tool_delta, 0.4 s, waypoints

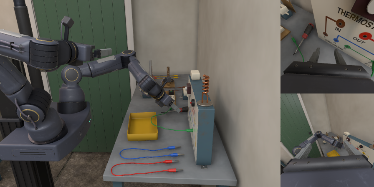R -169 139 818, 41 13 90, 90 12 -42, 110. L 158 524 1131, 64 73 25, 37 -1 -93, 48. Base. Camera 625, -2 36 93, 100 5 0

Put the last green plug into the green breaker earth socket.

R500500500500500500500 L533351543534500465509 B500500500
